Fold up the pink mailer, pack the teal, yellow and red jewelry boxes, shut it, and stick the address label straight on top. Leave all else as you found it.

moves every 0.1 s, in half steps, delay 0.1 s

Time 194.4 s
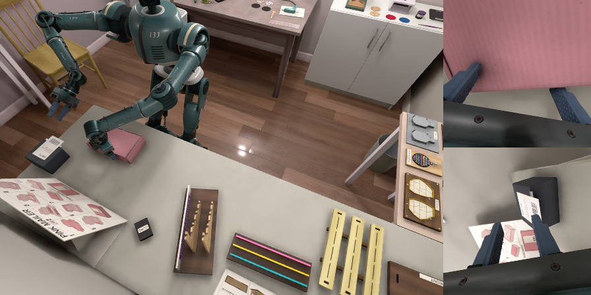C556 R309710426461538416516593534040e293656526 L365731403481596521564528429099e444661419

R513554450 L548418507492480490460
R502544445 L571434513490474488460
R489536449 L588456518490474486460e580440486
R485522459 L596464520491472484460
R487514471500500500460 L598464520491472484460
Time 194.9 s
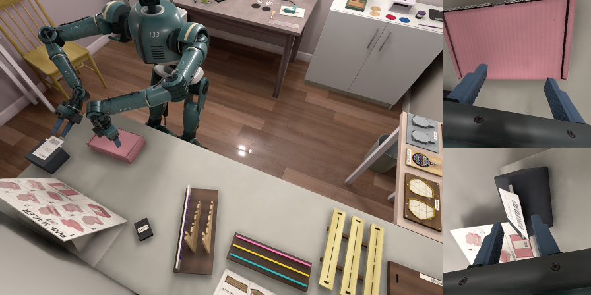C556 R309723412461538416516593534040e298663513 L382713406488599510579516441072e464644415

R491508484 L594466520492474486500
R497504493 L588468518492474486500
L574474516494478489500
L557480513496484491500
L531488506497490493500
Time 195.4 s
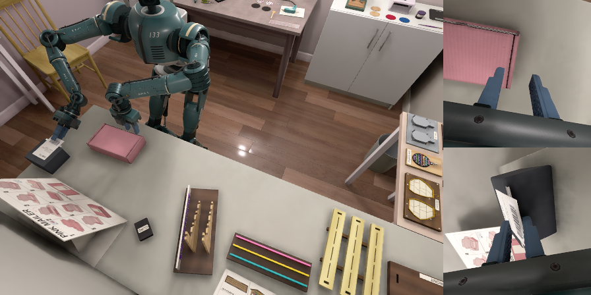C556 R308724408461538416516593534013e299664511 L404705411497600501591503459036e479637416

hold
hold
hold
R499512504
hold
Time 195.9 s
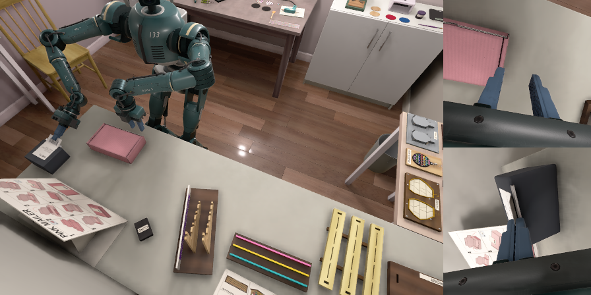C556 R308723408460536415515593532000e299664511 L408703411500600500593500463036e481635417

L498502500
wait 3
R502488509e497482504
R507462518e491468517
R515432531e484454532
R524420535e487452534
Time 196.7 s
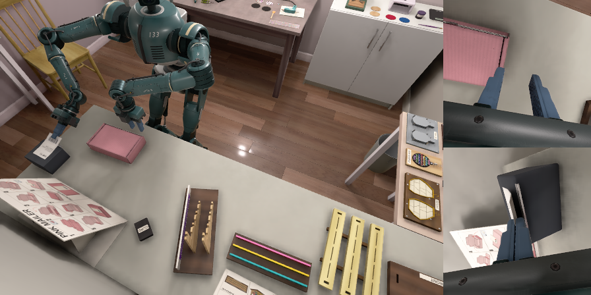C556 R309719410461537416516593534000e298660513 L407704411500600500593500463036e481635417

R549436530
R573458524500498500500
R590484517500496500500 L500502500
R598500508e520504447
R601508505500498500500e531506431
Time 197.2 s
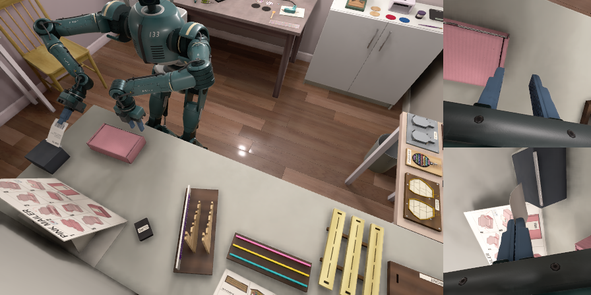C556 R327705418462538415516593534000e299654510 L407704412500600500593500463036e481635417

R601510505500496500500
R602510507500496500500
R601510507500496500500
R597510506500496500500e549518434
R588508506500496500500
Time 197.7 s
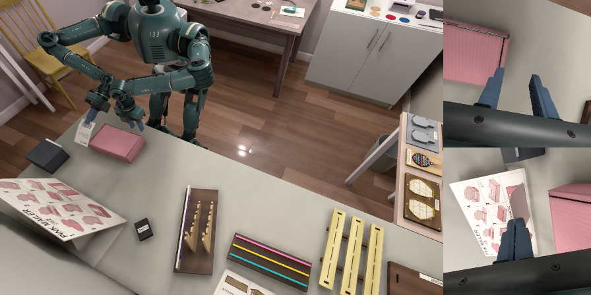C556 R355707420465538414515593535000e310659492 L407704411500600500593500463036e481635417

R575504504
R557504502500498500500
R532504502
hold
hold
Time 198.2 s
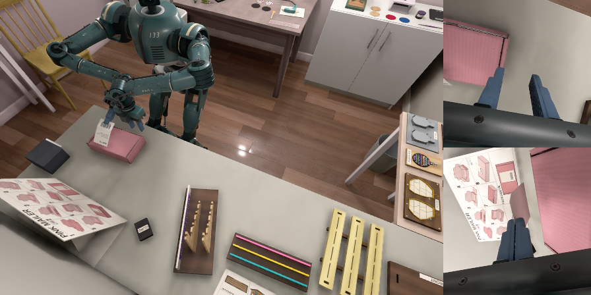C556 R370708421467538414514593535000e319662484 L407704411500600500593500463036e481635417

hold
hold
hold
R500500502
hold
hold
